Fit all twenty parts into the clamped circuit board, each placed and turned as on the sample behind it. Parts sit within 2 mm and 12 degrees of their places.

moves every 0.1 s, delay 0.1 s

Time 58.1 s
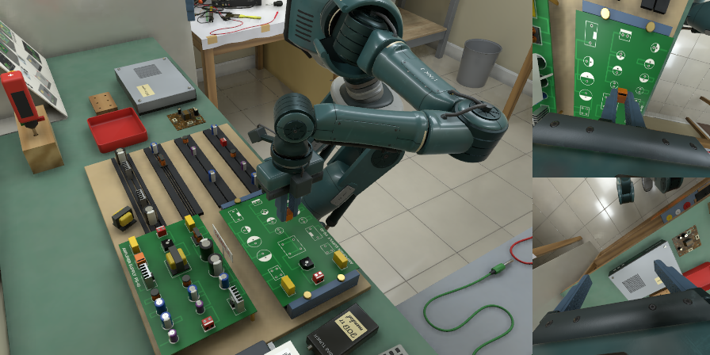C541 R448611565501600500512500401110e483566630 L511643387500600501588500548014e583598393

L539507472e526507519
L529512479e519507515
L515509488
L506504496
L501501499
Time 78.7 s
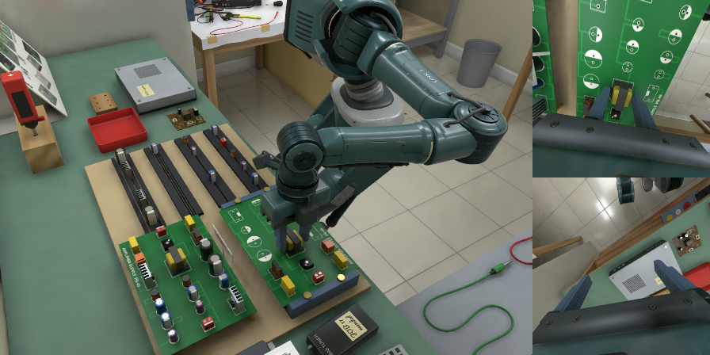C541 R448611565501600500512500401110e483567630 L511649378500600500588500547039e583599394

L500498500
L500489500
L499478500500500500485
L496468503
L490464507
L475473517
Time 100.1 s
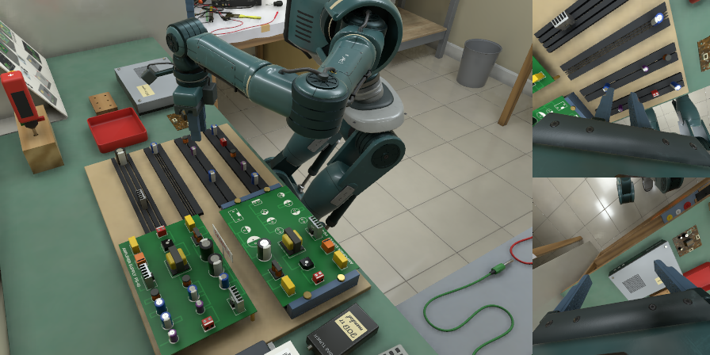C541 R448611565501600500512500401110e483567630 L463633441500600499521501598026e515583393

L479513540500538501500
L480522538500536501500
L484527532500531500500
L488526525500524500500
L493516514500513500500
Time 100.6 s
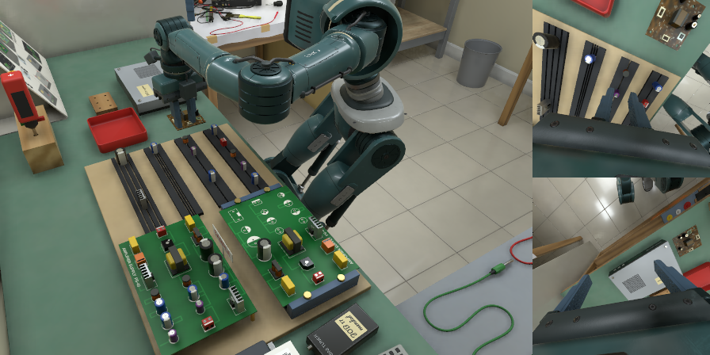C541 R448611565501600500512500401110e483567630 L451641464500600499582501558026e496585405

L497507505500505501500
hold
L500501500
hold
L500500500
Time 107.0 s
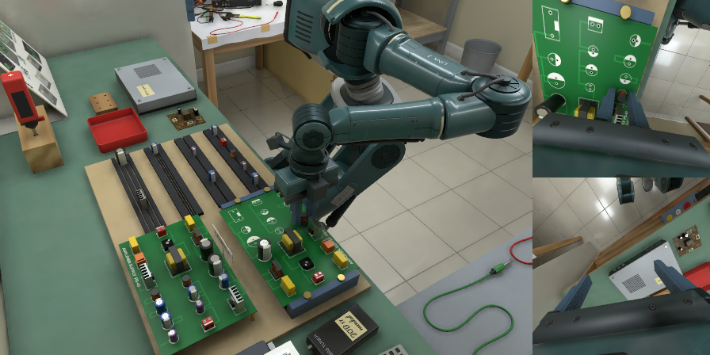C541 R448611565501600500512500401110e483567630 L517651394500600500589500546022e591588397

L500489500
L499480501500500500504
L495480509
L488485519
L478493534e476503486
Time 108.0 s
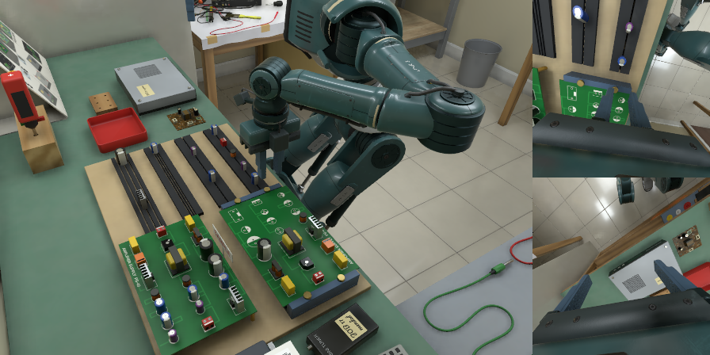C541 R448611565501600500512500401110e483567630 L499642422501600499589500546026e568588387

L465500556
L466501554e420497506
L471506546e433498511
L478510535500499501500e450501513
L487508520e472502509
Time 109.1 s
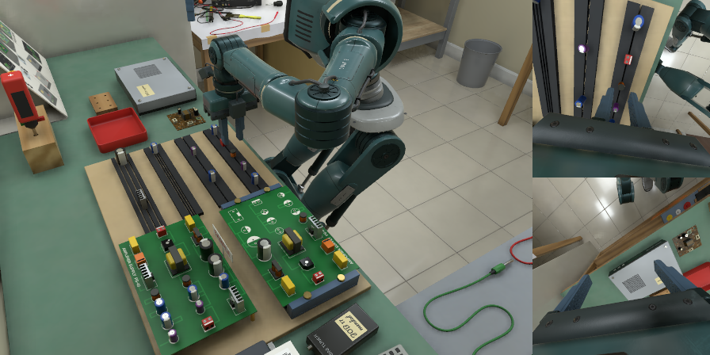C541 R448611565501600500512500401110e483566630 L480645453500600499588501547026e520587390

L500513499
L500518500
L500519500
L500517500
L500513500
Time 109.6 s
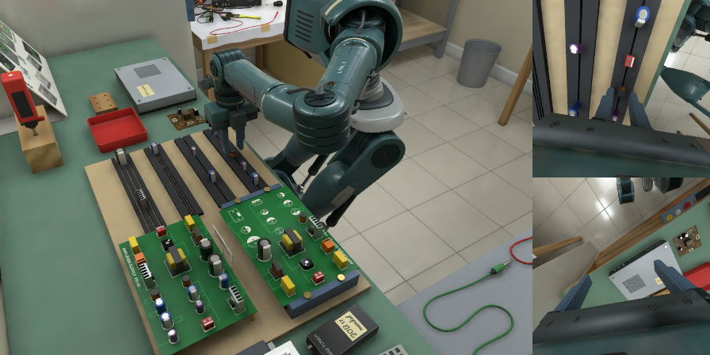C541 R448611565501600500512500401110e483566630 L480653453500600499588501547026e520590390

L500508500
hold
L500501500
L500500500501501500473
hold
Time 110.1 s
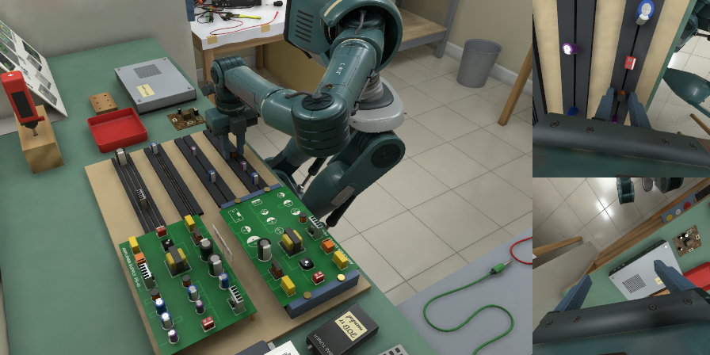C541 R448611565501600500512500401110e483566630 L480656453500600499588501547026e519592391

L500500500500500500500
L500500500
hold
hold
L500494500
L500487498
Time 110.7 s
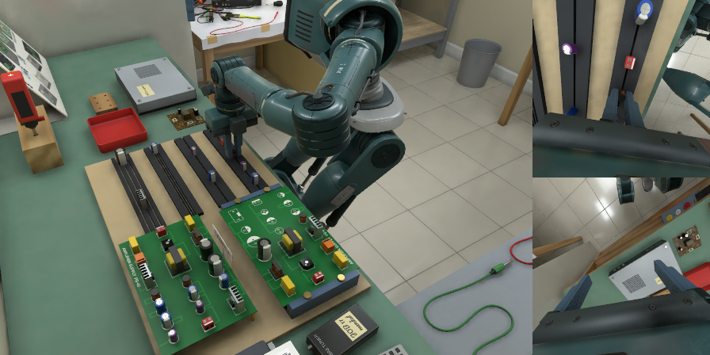C541 R448611565501600500512500401110e483566630 L480656453500600499589501546012e520592390

L503479491
L507475482
L514477465
L519483450
L523491442
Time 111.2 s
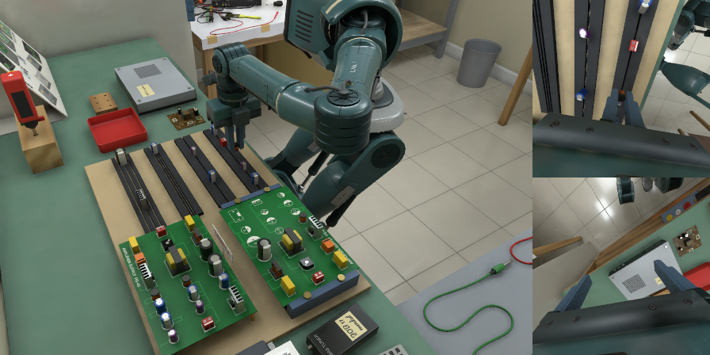C541 R448611565501600500512500401110e483566630 L483646445499600500589501546012e530588387

L524496439
L524500437
Re500500500 L524500437e558503509
L524500437
L523502440
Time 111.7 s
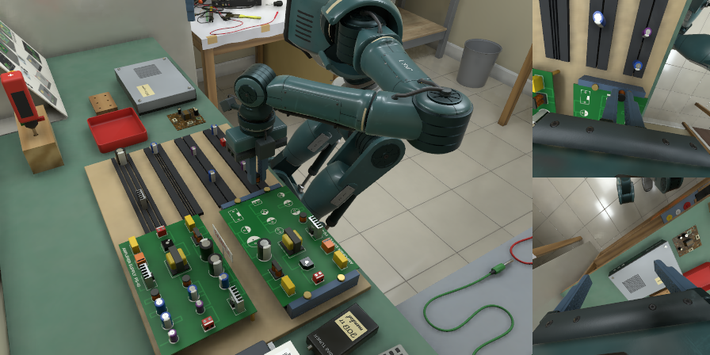C541 R448611565501600500512500401110e483566630 L496643412500600500588500547012e566588387

L520507448
L516512459
L509510476499500500500
L503505490
L500501498
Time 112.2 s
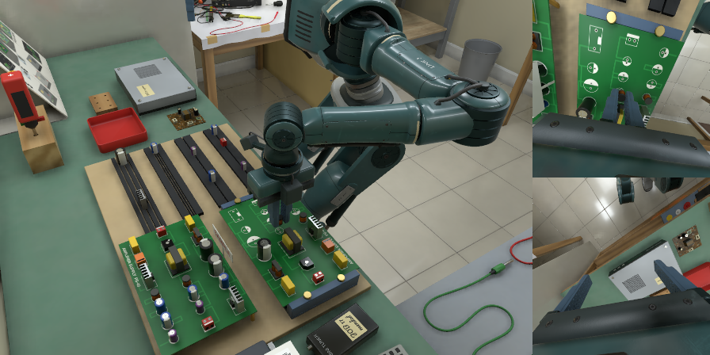C541 R448611565501600500512500401110e483566630 L505647388500600500588500547012e580588391

L500501500
hold
hold
hold
L500502500
L500505499
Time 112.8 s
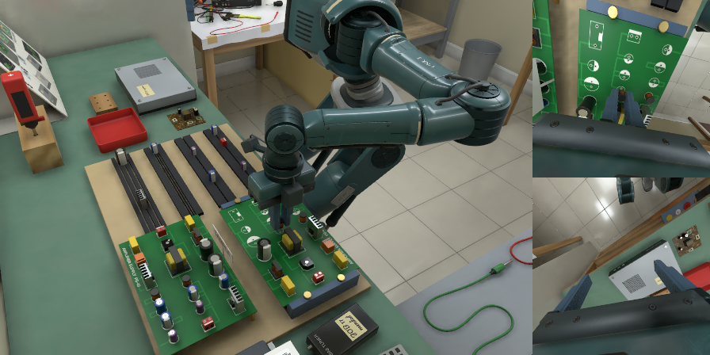C541 R448611565501600500512500401110e483566630 L505647388500600500588500547012e580587391

L500505500
L499504501
L499503501
L500503500
L500503500
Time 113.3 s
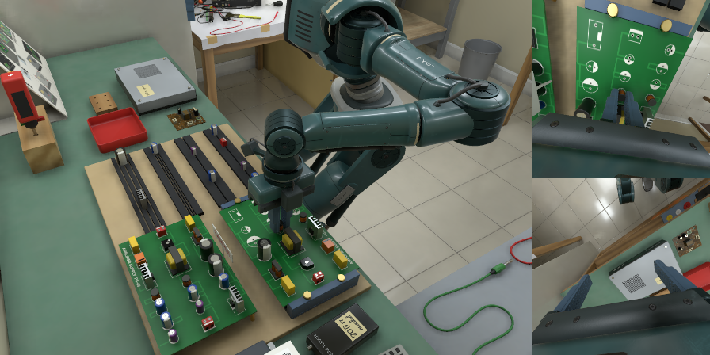C541 R448611565501600500512500401110e483566630 L505649387500600500588500547012e580587391

Le501503500
hold
hold
L500501500
L500502500500499500510
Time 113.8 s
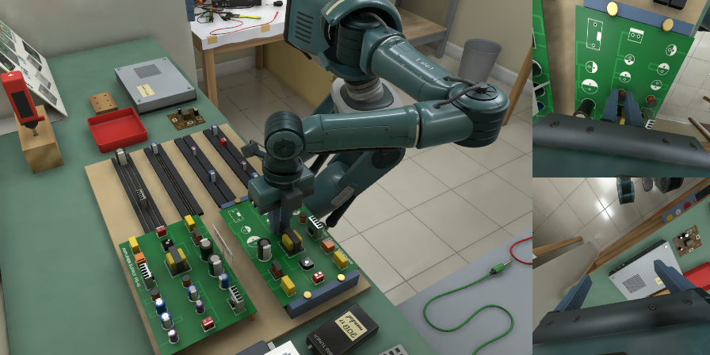C541 R448611565501600500512500401110e483567630 L505650387500600500588500547012e580588391

hold
hold
hold
L500498500
L500489500
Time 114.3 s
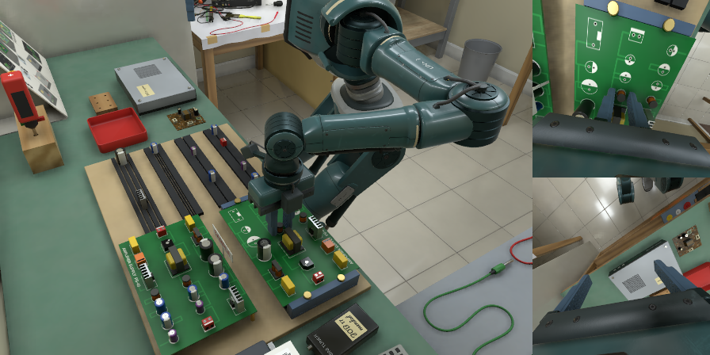C541 R448611565501600500512500401110e483567630 L505651387500600500588500547022e580588391

L499480501500500500515
L492480506
L482485512
L468492521
L456498530
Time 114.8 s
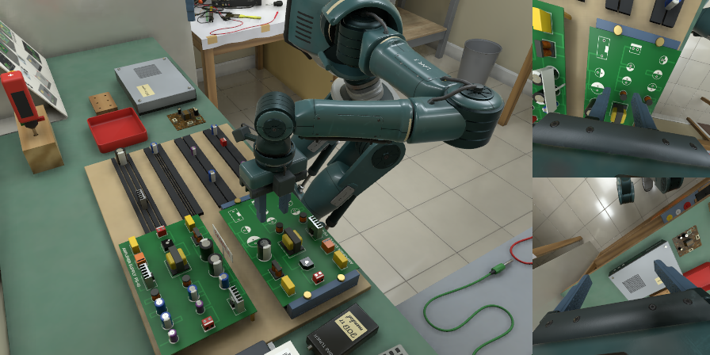C541 R448611565501600500512500401110e483567630 L500642391500600500588500547037e576588390

L449500535
L447500535
L446500536e437498496
Re501497501 L446500536e436496502
L446500536e436497508
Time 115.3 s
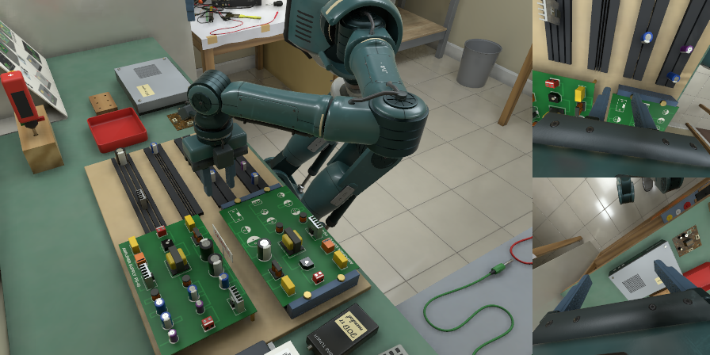C541 R448611565501600500512500401110e483566630 L472642409500600500588500547037e546588385

L446500536e438498514
L446500537
L446500536
L446500536
L446500536
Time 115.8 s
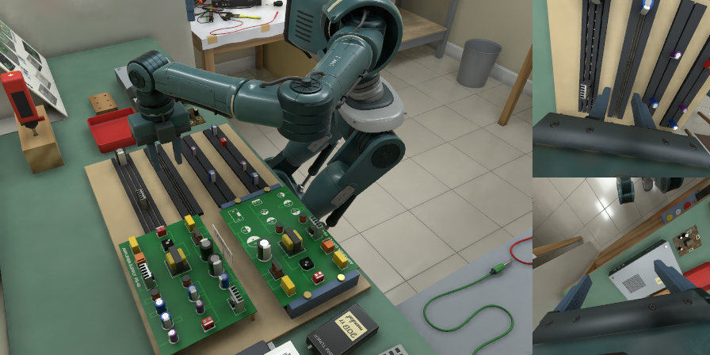C541 R448611565501600500512500401110e483566630 L444642429501600500588500548037e513587394

L446500536500501501500
L447501534
L456506528
L467511521
L480509512
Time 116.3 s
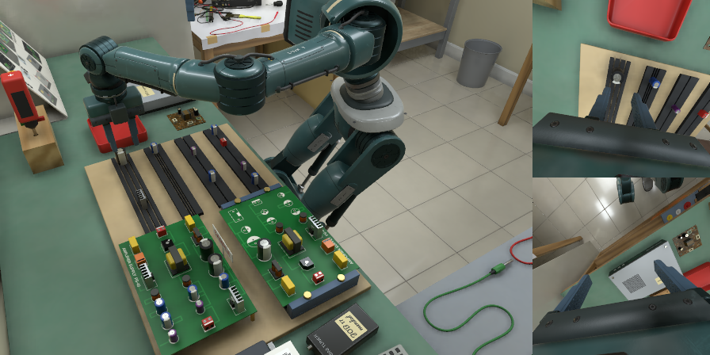C541 R448611565501600500512500401110e483566630 L418644446501600500588500547037e487587415

L491503504
L498500500
hold
hold
hold
hold
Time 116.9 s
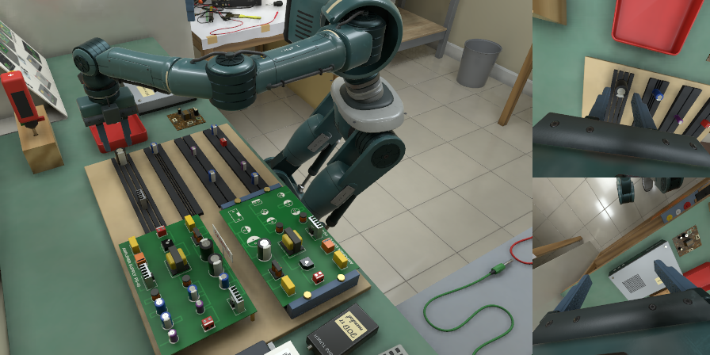C541 R448611565501600500512500401110e483566630 L414645448500600500588500547037e483589420

L500501499
hold
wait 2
L500504500
L500508500
L501512500
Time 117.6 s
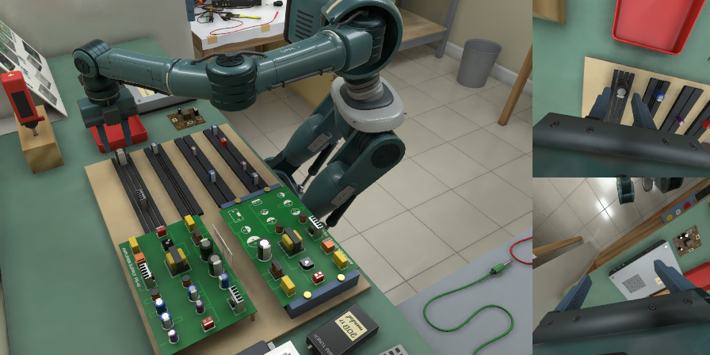C541 R448611565501600500512500401110e483566630 L414647448500600500588500547037e483589420

L500513500
L500512500
L500509500
L500506500
hold
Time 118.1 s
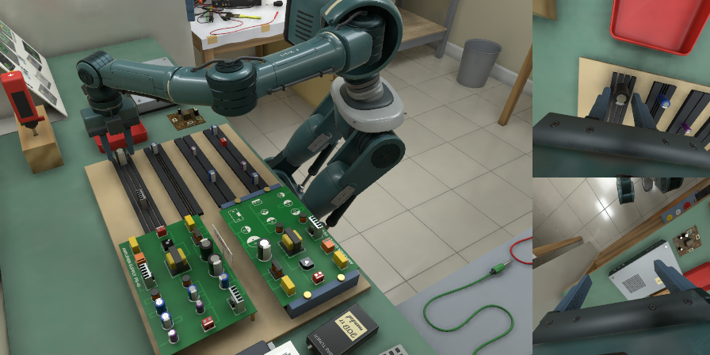C541 R448611565501600500512500401110e483566630 L414652448500600500588500547037e483592420

hold
L500500500500500500462
hold
hold
hold
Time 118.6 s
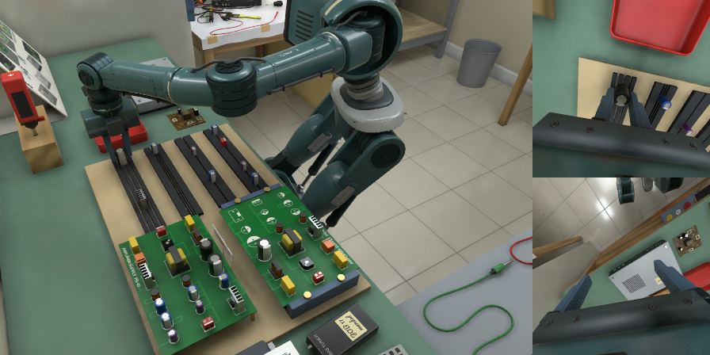C541 R448611565501600500512500401110e483566630 L414653448500600500588500547024e483592421

hold
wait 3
L500494500
L501487500500499500500
L504479497500495500500
L510477492500489500500
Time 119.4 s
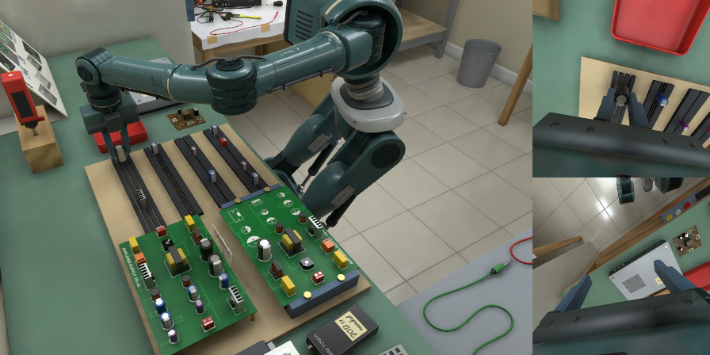C541 R448611565501600500512500401110e483566630 L415649448500600500588500548023e484591420

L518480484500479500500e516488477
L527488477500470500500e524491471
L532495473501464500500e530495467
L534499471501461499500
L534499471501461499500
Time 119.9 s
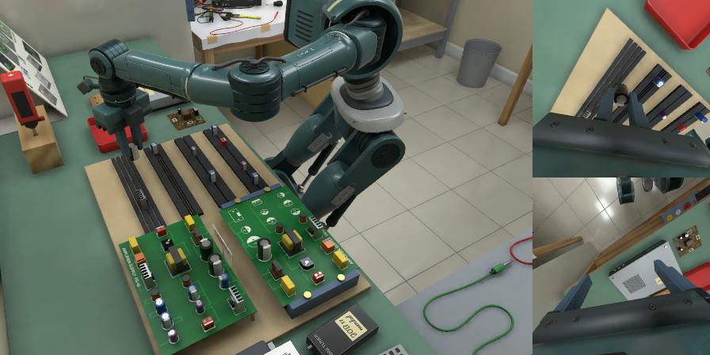C541 R448611565501600500512500401110e483566630 L427642438499600500555501584023e493586408

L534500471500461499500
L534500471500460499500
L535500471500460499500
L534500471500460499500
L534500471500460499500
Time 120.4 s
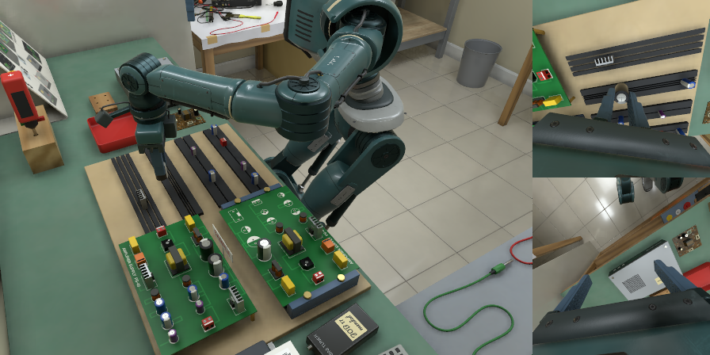C541 R448611565501600500512500401110e483566630 L445642422500600499485500599023e512586394

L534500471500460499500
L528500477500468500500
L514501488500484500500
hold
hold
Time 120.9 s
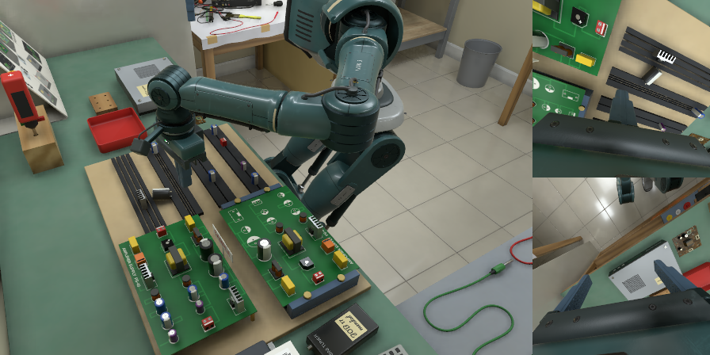C541 R448611565501600500512500401110e483566630 L458642411500600500438500579000e529587387

L500500500
L500500500500500500537
L497500501500501498500
L494500503499503495500
L488500506497507490500
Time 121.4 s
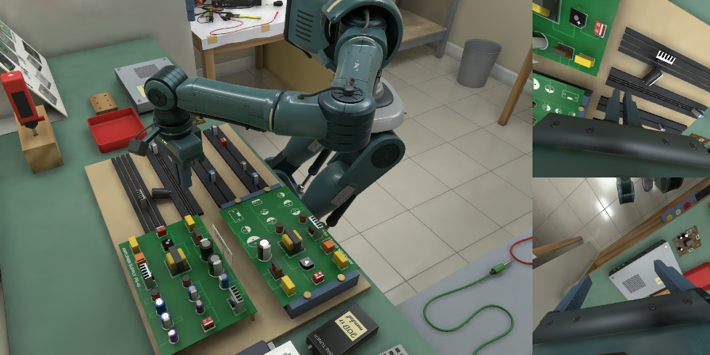C541 R448611565501600500512500401110e483566630 L457642411502600499439502579012e528587388

L481500509495511486500
L476501511493514482500
L475502511492515481500
L477508510492513483500
L482517508493510487500
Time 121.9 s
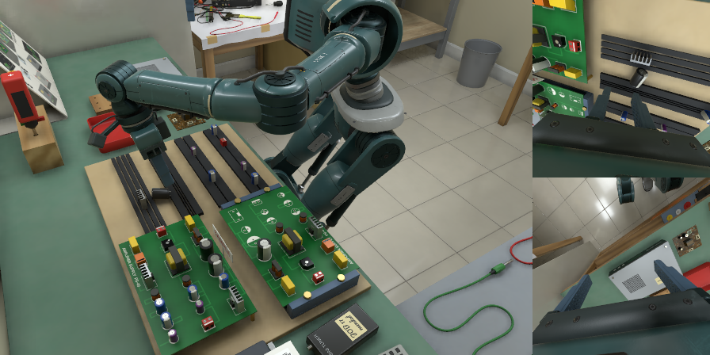C541 R448611565501600500512500401110e483566630 L446643416529594486462525589037e504587399

L489519505495506492500e475501522
L495513502498503496500e488497511
L498505500e496497504
hold
hold
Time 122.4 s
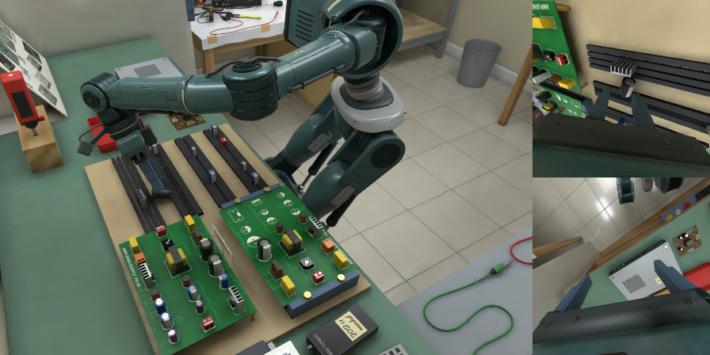C541 R448611565501600500512500401110e483566630 L442649418538590478473534590037e492587410

L500501500
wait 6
L499500501
hold
hold
hold
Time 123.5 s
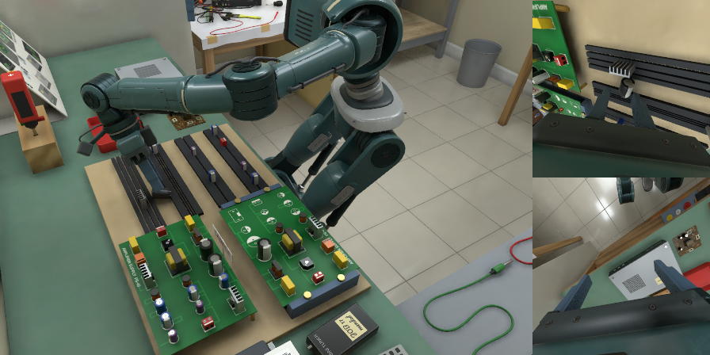C541 R448611565501600500512500401110e483566631 L442649418538590478472534590037e492587410

L501503500
L502507500499499500500
L502510499499498500500
L501511500
L500510500
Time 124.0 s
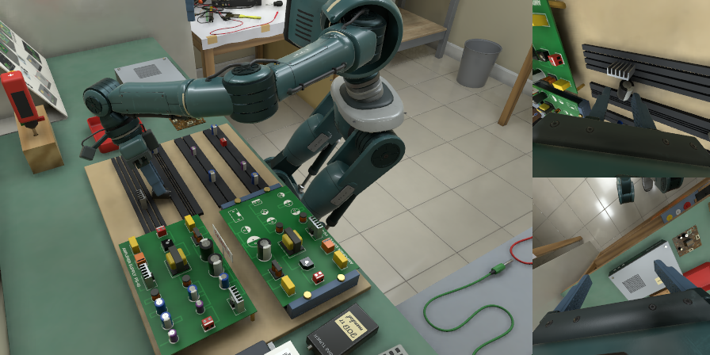C541 R448611565501600500512500401110e483566631 L443652418538590478471535589037e492588410

L500508500
L500505500
hold
hold
L500500500500500500463
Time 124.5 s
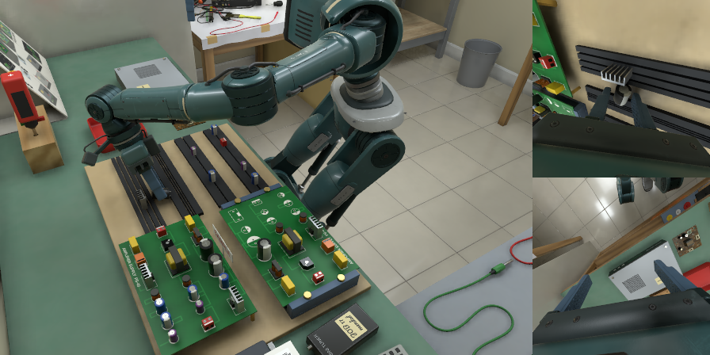C541 R448611565501600500512500401110e483566630 L443655418538590478471535589037e492590410

hold
hold
hold
hold
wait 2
Le501509499
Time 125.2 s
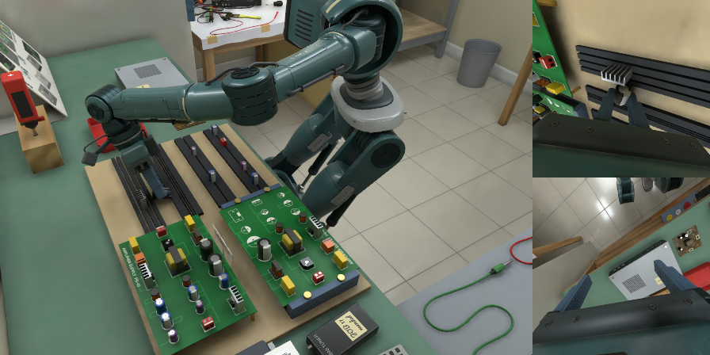C541 R448611565501600500512500401110e483566630 L443655418538590478471535589023e492590410

L499500500e503515499
Le503515499
L500500500e504512499
L500497500500500500500e504512499
L500490500e503506499
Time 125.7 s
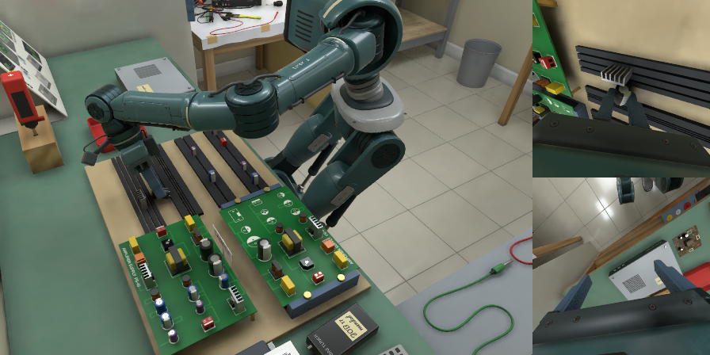C541 R448611565501600500512500401110e483566630 L443655418538590478471535589023e492596410

L502484499500499501500
L505479497499498504500
L510475493499495508500
L516471488498493513500
L521475484496491517500
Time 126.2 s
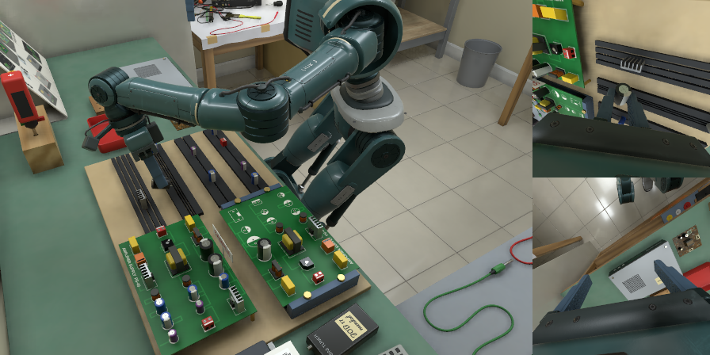C541 R448611565501600500512500401110e483566630 L445645416531593478463533587023e497595405

L524486482495489519500
L526496482494489519500
L526500481493489519500
L526500481492489519500
L526500480491489518500
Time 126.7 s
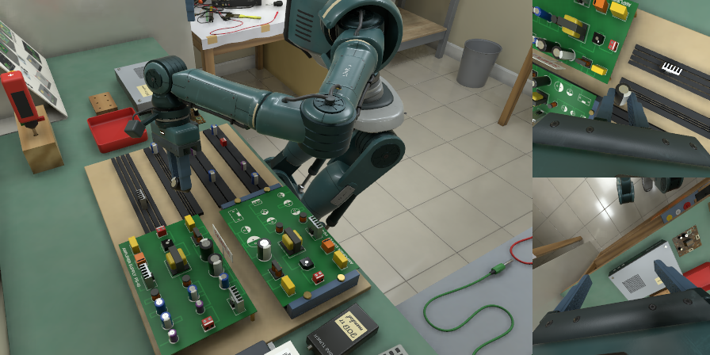C541 R448611565501600500512500401110e483566630 L458640406502596470437524574023e521592390

L526499479490489517500
L526499479489489517500
L527498480488489517500
L528498479487489516500
L528498479486489515500
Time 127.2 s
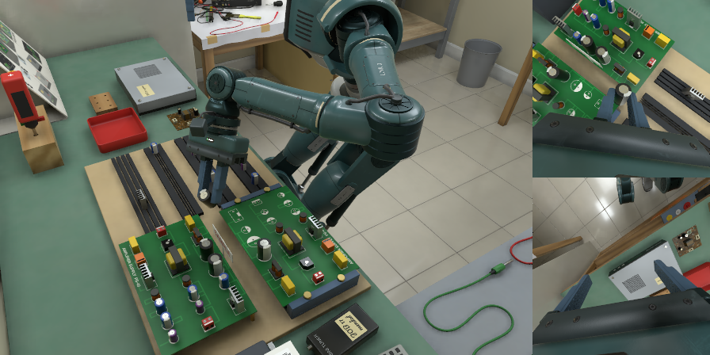C541 R448611565501600500512500401110e483566630 L473639395480584450418514555023e546589385

L528498478485489514500
L528500479485489513500
L528504479484489513500
L523506483487491510500
L513505491493495505500
